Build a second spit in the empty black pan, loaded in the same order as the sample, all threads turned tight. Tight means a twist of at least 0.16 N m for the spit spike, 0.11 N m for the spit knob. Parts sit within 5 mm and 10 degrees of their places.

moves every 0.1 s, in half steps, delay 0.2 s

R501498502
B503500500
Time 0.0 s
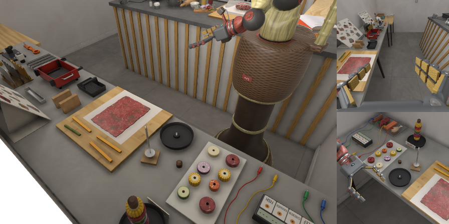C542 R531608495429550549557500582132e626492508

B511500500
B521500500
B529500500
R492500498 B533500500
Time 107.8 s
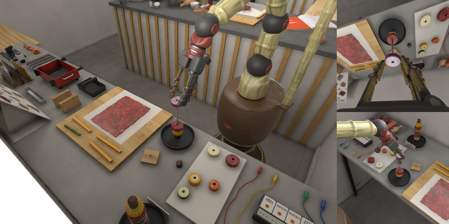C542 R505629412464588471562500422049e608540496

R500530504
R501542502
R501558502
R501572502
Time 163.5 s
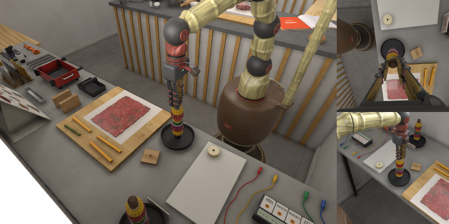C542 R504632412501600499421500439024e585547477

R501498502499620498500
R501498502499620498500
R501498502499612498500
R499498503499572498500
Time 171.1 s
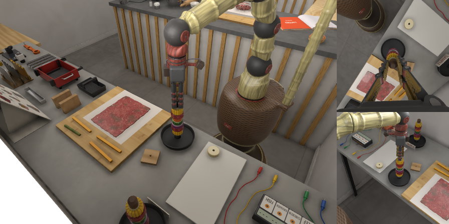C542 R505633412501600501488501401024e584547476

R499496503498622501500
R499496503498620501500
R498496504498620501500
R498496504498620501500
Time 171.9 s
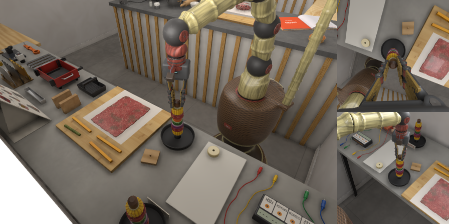C542 R504633411502600500410502544024e584547477

hold
hold
R500496504500500500510
hold
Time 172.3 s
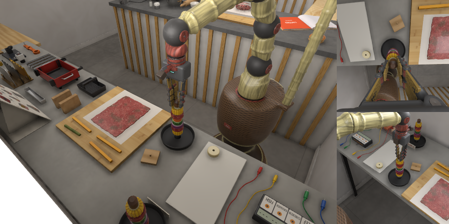C542 R504633411502600500421501562024e584547477

hold
R500496504501498502500
hold
hold
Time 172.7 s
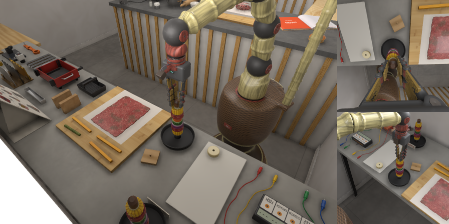C542 R504633411502600500421501562026e584547477

R501498502500492500500
R501498502500450500500
R499498503498406501500
R500498504498384501500
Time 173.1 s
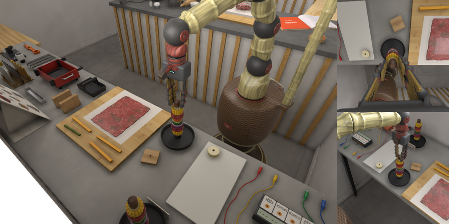C542 R504633411501600500417501556034e584547477

R500496504500380500500
R502496503500380500500
R501496502500380500500
R499498503500380500500
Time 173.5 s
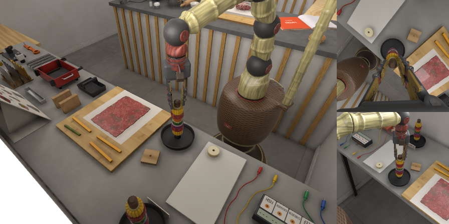C542 R504633412501600500403501474034e585547477

R499496503500380500500
R500496504500380500500
R502496503498380501500
R502498503498380501500
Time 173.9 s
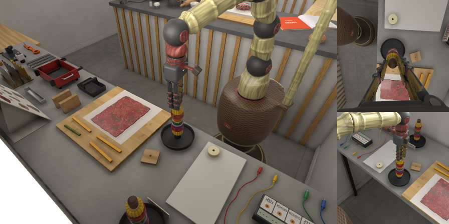C542 R504633411501600500459500409034e584547477

R500498504500380500500
R499496503500380500500
R499496503500380500500
R499496503500380500500
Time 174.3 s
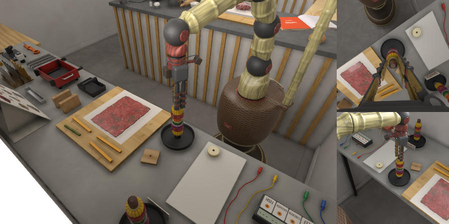C542 R504633412501600500546499411034e585547477

R502498503498380501500
R501498502498380501500
R500496504499380503500
R499496503501380502500
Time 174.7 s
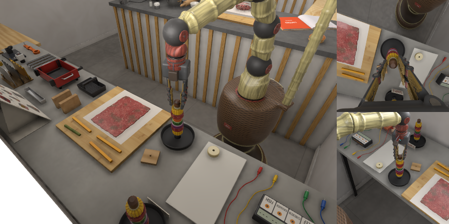C542 R504633412501600499600499492034e584547477

R502496503500380500500
R501498502500380500500
R499498503498380501500
R500496504498380501500
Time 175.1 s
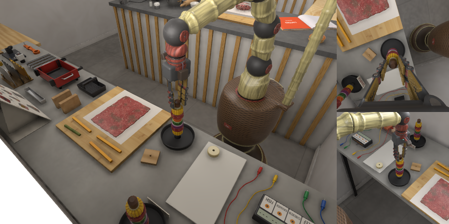C542 R504633411501600500576499564034e584547477

R500496504500380500500
R502496503500380500500
R501498502500388500500
R501496502498430501500
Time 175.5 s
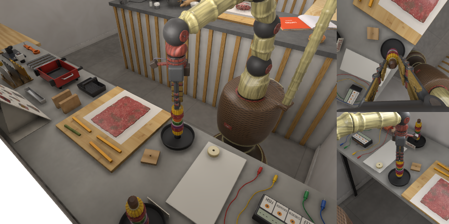C542 R504633412501600500497500600034e584547477

R501496502498474501500
R500496504
hold
hold
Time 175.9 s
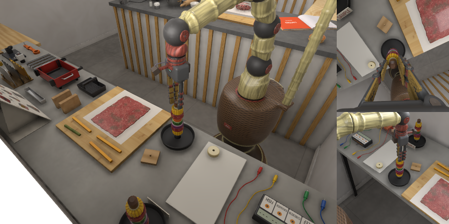C542 R504633411501600499456501590034e585547477

hold
R501498502500500500465
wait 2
R500496504
hold
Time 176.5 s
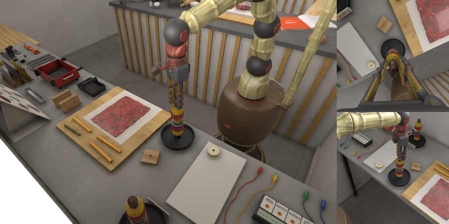C542 R504633411501600500456501590034e584547477

hold
hold
hold
hold
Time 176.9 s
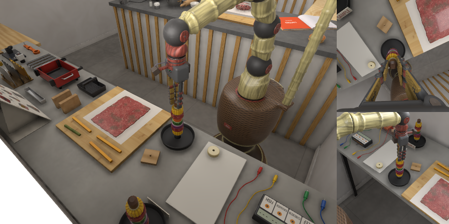C542 R504633411501600500456501590024e585547477

hold
R500496504500526500500
R500496504500574500500
R500496504500608500500
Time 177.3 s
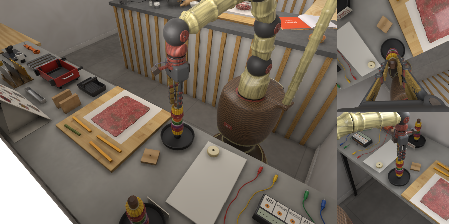C542 R504633411501600500456501590024e585547477

R502496503499620498500
R502496503499620498500
R501496502500620500500
R501496502499620498500
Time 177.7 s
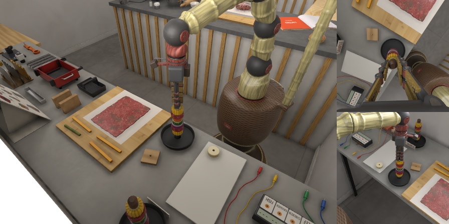C542 R504633412501600500524500597024e585547477

R499496503499620498500
R499496503500620500500
R501496502500620500500
R501496502500620500500
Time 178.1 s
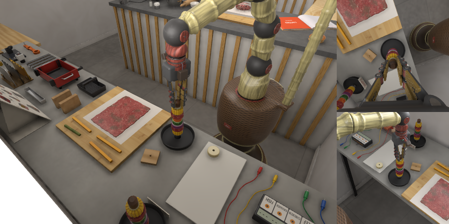C542 R504633412501600500591499542024e584547477

R499496503499622498500
R499496503498622501500
R499496503500620500500
R499496503500620500500
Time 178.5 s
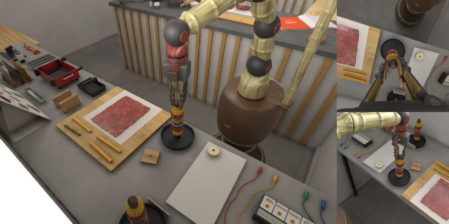C542 R504633412501600500590499455024e584547477

R499496503500620500500
R499496503500620500500
R499496503500620500500
R499496503500620500500
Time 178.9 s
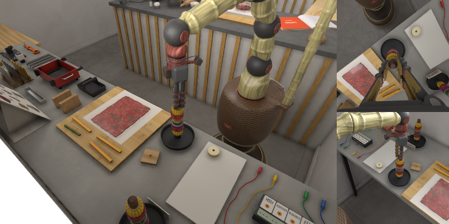C542 R505633412501600500521500402024e584547477

R498496504500620500500
R498496504500620500500
R498496504500620500500
R499496506500622500500
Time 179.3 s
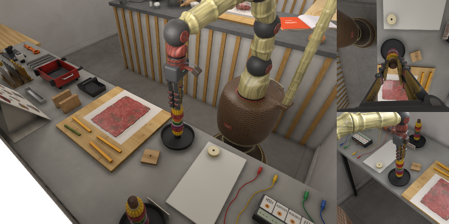C542 R505633411501600500429501430024e584547477

R500496504500622500500
R500496504500620500500
R500496504500620500500
R500496504500594500500
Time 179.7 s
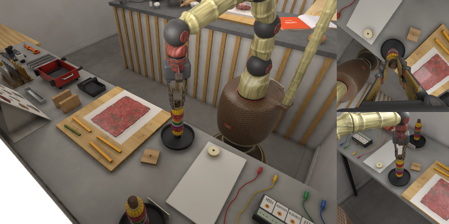C542 R504633411501600500401501512024e585547477

R500496504499546498500
hold
hold
R500496504500500500510
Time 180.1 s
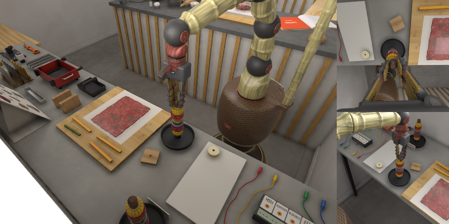C542 R504633411501600500421501562024e585547477

hold
hold
hold
hold
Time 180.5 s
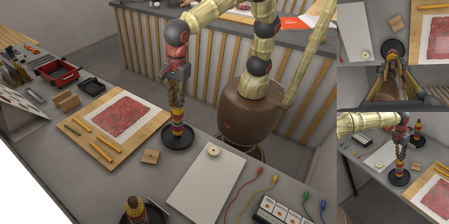C542 R504633411501600500421501562024e585547477

hold
hold
hold
R501496502500490500500
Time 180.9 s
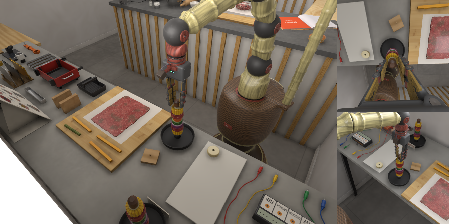C542 R504633412501600500421501562034e585547477

R501496502500450500500
R500498504500406500500
R500498504500384500500
R500496504498380501500
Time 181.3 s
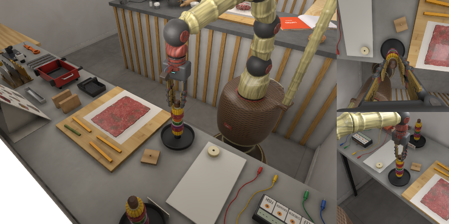C542 R504633411501600500408501540034e584547477

R501496502498380501500
R502496503500380500500
R499498503500380500500
R499498503500380500500
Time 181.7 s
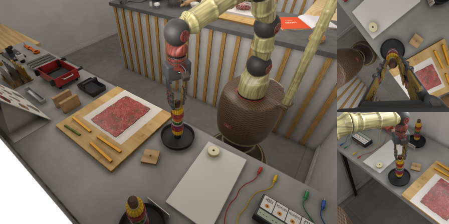C542 R504633412501600499411500454034e585547477

R500496504500380500500
R502496503500380500500
R501496502500380500500
R499498503500380500500
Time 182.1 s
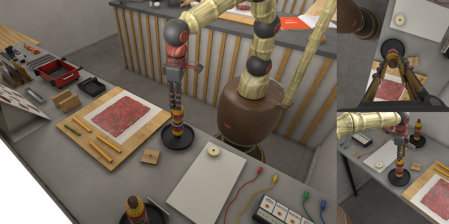C542 R504633412501600500492500400034e585547477

R499498503498380501500
R500496504498380501500
R502496503500380500500
R502496503501380502500
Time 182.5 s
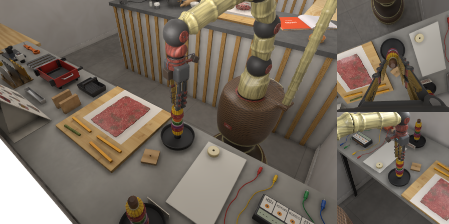C542 R504633411501600499573499431034e584547477

R499498503499380503500
R499496503498380501500
R500496504500380500500
R499498503500380500500
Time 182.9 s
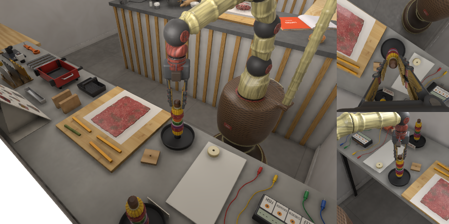C542 R504633412501600499599499514034e585547477

R501498502500378500500
R501496502500378500500
R502496503498380501500
R500496504498380501500
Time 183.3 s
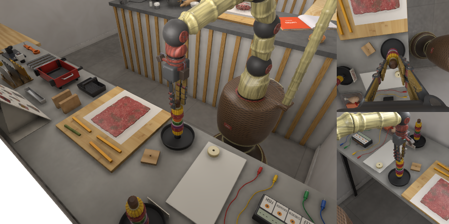C542 R504633411501600500560499580034e584547477

R500496504498380501500
R501496502500388500500
R501498502500430500500
hold
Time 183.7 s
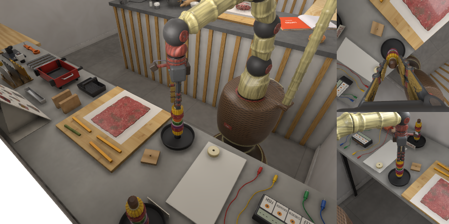C542 R504633412501600500466501594034e584547477

R500496504498496501500
R500496504
hold
hold
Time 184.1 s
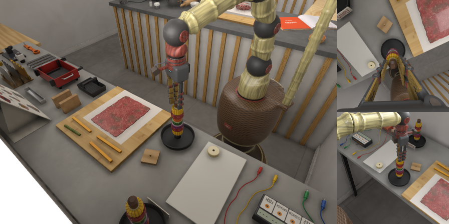C542 R504633411501600499456501590034e584547477

hold
hold
R501498502
hold
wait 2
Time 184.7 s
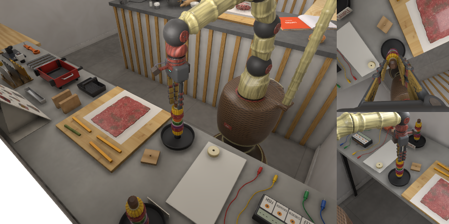C542 R504633411501600499456501590034e584547477

R500496504500500500465
hold
hold
hold
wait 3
